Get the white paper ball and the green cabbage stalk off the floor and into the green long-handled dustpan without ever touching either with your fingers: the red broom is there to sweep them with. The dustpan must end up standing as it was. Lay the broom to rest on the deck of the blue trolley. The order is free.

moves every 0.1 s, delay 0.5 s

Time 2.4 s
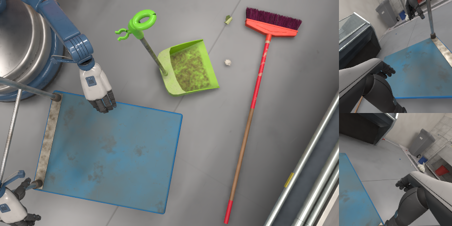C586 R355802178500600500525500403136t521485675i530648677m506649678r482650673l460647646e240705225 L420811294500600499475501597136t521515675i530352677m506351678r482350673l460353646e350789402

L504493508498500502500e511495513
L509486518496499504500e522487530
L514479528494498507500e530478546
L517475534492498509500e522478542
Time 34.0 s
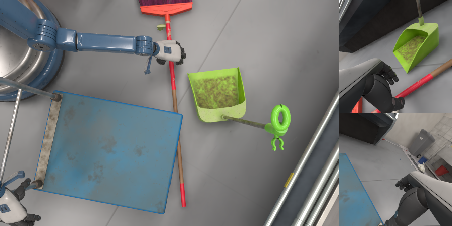C586 R354802178500600500525500403136t521485675i530648677m506649678r482650673l460647646e239706225 L501876345499600500400499491055t521472676i530395678m506396678r483394673l461392655e363792352

L501526501
L501523500
L501520500
L500519500
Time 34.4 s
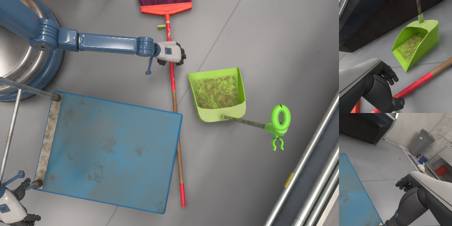C586 R354802178500600500525500403136t521485675i530648677m506649678r482650673l460647646e239706225 L502883345499600500400499491055t521472676i530395678m506396678r483394673l461392655e367792353

L499516500
L500513500500500499500
L499507500
hold
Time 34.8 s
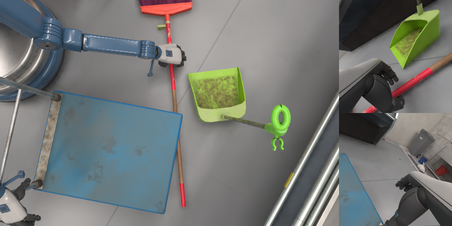C586 R354802178500600500525500403136t521485675i530648677m506649678r482650673l460647646e239706225 L503894346499600500400499491055t521472676i530395678m506396678r483394673l461392655e372790354

hold
L497502500t500497500i500502500m500503500r500504500l500503500
L497499500t500496500i500504500m500505500r500505500l500505500
L497498500t500496500r500505500l500505500
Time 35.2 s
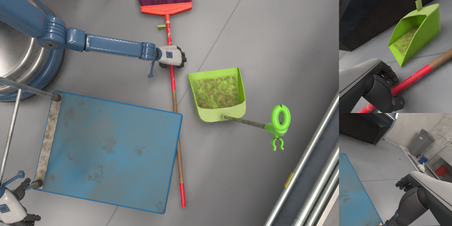C586 R354801178500600500525500403136t521485675i530648677m506649678r482650673l460647646e239706225 L504898346501600500400501491054t521472676i529398678m506396678r483394673l461392655e374789354

Lt500496500i500505500m500504500r500505500l500505500
Lt500496500i500504500m500504500r500505500l500505500
Li500504500m500504500r500505500l500505500
Lt500496500i500505500m500504500r500505500l501505500
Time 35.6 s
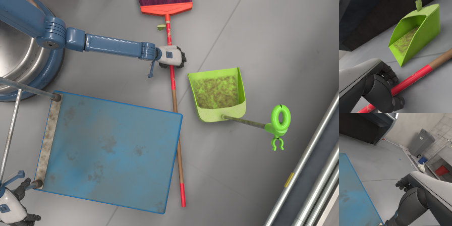C586 R355802178500600500525500403136t521485675i530648677m506649678r482650673l460647646e239706225 L503898346501600500400501490050t521469676i529398678m506399678r483398673l461395655e374790354

Lt500496500i500505500m500504500r500505500l501506500
Lt500496500i500505500m500504500r500505500l500505500
Lt500496500i500505500m500504500r500505500l500505500
Lt500496500i500505500m500504500r500505500l500505500
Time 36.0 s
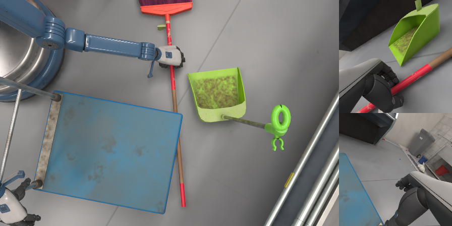C586 R354802178500600500525500403136t521485675i530648677m506649678r482650673l460647646e239706225 L503898345500600500400500490040t522465676i529404678m506404678r483404673l460401655e373790354

Lt500496500i500505500m500505500r500505500l500505500
Lt499496500i500506500m500505500r499500500l500505500
Lt499496500i500506500m500505500r500498500l500505500
Lt500499500i500502500m500501500r500501500
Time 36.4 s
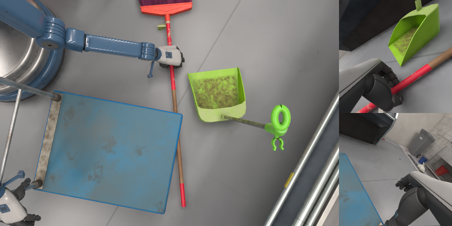C586 R354802178500600500525500403136t521485675i530648677m506649678r482650673l460647646e239706225 L503898345500600500400500491030t522460677i529410678m506409678r483410673l461408655e373790354

Lt501489497i500506498m500502499r500502499
Lt502478493i500511496m500505498r500504499
Lt503470490i499516494m500507497r500504499
L501498501t503472490m501508496
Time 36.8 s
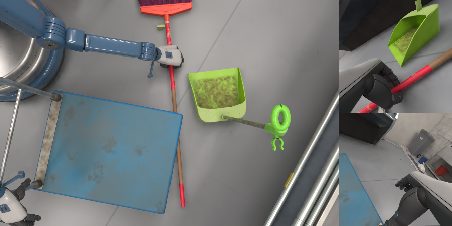C586 R354802178500600500525500403136t521485675i530648677m506649678r482650673l460647646e239706225 L503898345500600500400500491021t521457677i529415679m506415678r482412673l461415655e373790354

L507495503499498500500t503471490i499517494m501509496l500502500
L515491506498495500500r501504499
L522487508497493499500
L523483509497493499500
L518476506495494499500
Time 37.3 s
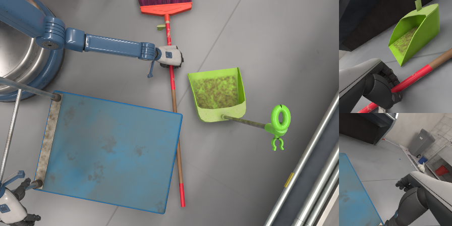C586 R354802178500600500525500403136t521485675i530648677m506649678r482650673l460647646e239706225 L503898345500600500400500491018t522454676i529415678m505415678r482414673l461416655e373790354

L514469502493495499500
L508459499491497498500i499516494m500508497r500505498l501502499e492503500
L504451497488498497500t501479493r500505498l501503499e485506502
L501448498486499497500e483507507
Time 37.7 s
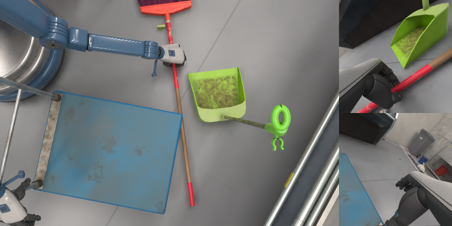C586 R355802178500600500525500403136t521485675i530648677m506649678r482650673l460647646e239706225 L510895348501600497401500484016t522453676i529416678m506415677r483414673l461418655e380787354

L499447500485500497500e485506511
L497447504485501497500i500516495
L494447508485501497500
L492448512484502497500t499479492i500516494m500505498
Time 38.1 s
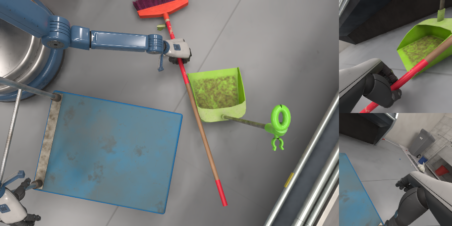C586 R354802178500600500525500403136t521485675i530648677m506649678r482650673l460647646e239706225 L515881348503599485402500478006t523446674i529419677m506419676r483417672l461419655e376789354

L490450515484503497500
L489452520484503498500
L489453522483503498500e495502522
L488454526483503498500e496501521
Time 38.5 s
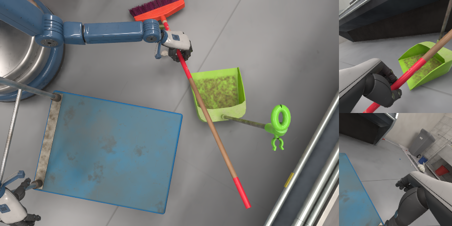C586 R354802178500600500525500403136t521485675i530648677m506649678r482650673l460647646e239706225 L514859347509593465403501478005t524446675i529420678m506420676r483418671l461420654e369792359

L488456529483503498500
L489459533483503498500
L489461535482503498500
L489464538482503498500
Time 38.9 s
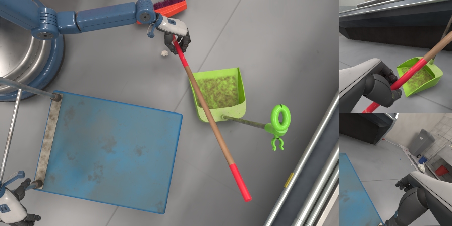C586 R354802178500600500525500403136t521485675i530648677m506649678r482650673l460647646e239706225 L510838353511583445402501481005t523447675i530421677m506421676r483418671l461420654e364793369

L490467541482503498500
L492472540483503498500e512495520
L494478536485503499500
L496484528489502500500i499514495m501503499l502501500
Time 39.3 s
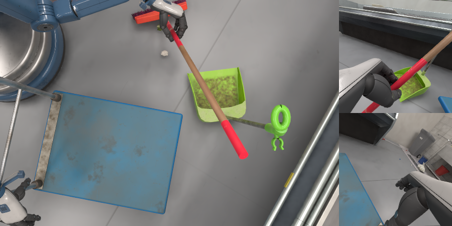C586 R354802178500600500525500403136t521485675i530648677m506649678r482650673l460647646e239706225 L504819364512567426401500484004t523446675i530421677m505421676r483418671l461420654e362793379

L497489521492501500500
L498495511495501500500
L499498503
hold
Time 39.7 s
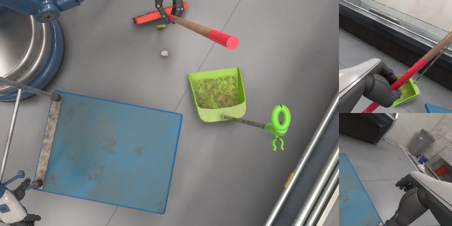C586 R354802178500600500525500403136t521485675i530648677m506649678r482650673l460647646e239706225 L500806380511546412401501488003t522446674i530422677m506422676r483418671l461420655e365791387

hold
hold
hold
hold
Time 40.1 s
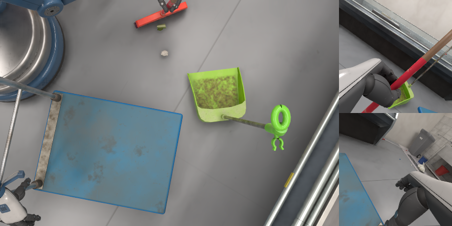C586 R354802178500600500525500403136t521485675i530648677m506649678r482650673l460647646e239706225 L499802387509538408400500491001t521445674i530422677m506422675r483419671l462419655e367790391

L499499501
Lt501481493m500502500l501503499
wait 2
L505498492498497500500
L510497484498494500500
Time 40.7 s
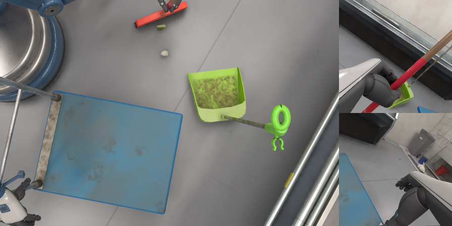C586 R355802178500600500525500403136t521485675i530648677m506649678r482650673l460647646e239706225 L499802387509538408400500491001t522445674i530422677m506422675r483419671l462419655e367790391

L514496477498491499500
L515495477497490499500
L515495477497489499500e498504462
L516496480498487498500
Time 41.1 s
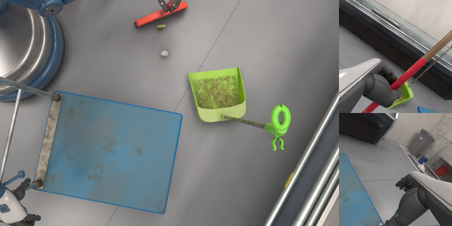C586 R354802178500600500525500403136t521485675i530648677m506649678r482650673l460647646e239706225 L499802387509538408400500490001t521445674i530422677m506423676r483419671l462419655e367791390

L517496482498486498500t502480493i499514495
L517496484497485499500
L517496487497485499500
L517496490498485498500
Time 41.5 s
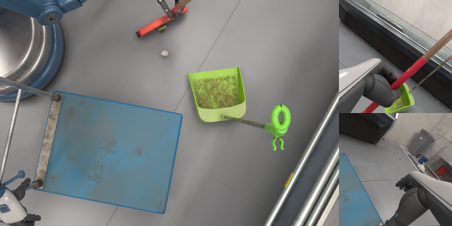C586 R354802178500600500525500403136t521485675i530648677m506649678r482650673l460647646e239706225 L506801378521535409403501477001t521445674i530422677m506423676r483419671l462420655e366793377

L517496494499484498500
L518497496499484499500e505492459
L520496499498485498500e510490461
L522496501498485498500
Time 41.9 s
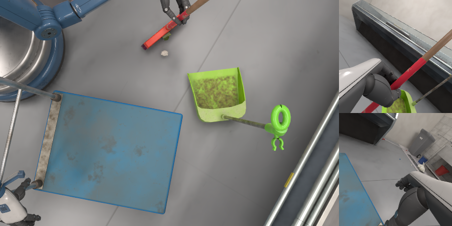C586 R354802178500600500525500403136t521485675i530648677m506649678r482650673l460647646e239706225 L515800371541532414409502458001t522445674i530422677m506423676r483419671l462420655e365793360

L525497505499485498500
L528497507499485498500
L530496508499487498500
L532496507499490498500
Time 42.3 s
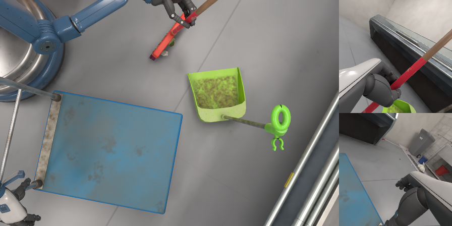C586 R354802178500600500525500403136t521485675i530648677m506649678r482650673l460647646e239706225 L524800369559530425421503439001t522445674i530422677m506423676r483419671l462420655e367790345

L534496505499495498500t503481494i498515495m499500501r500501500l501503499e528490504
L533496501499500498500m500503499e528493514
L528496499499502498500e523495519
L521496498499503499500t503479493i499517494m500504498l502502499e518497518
